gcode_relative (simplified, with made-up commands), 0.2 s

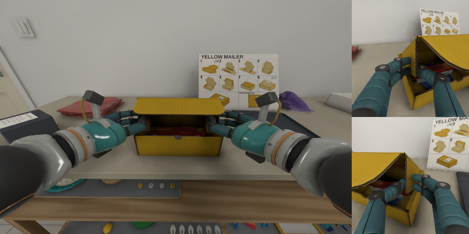R 482 -114 903, 92 34 -18, 34 -94 -2, 10, tips 0 -15 146, 12 12 146, -12 12 147. L 489 103 904, 92 -36 -18, -37 -93 -1, 0, tips 0 10 145, 12 -5 146, -12 -4 145. Base. Head 0 28. Camera 199 0 1060, 88 0 -47, 0 -100 0

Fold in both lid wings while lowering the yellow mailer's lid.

T1 G91 G1 X-1.2 Y0.3 Z1.3 A-0.2 B0.2 C0.3 S39.2
T1 M100 (thumb) 0.0 -5.0 0.0
T1 M100 (index) 0.0 9.8 0.5
T1 M100 (middle) 0.0 9.4 -0.5
T2 G91 G1 X0.0 Y0.0 Z0.0 A0.0 B0.0 C0.0 S0.1
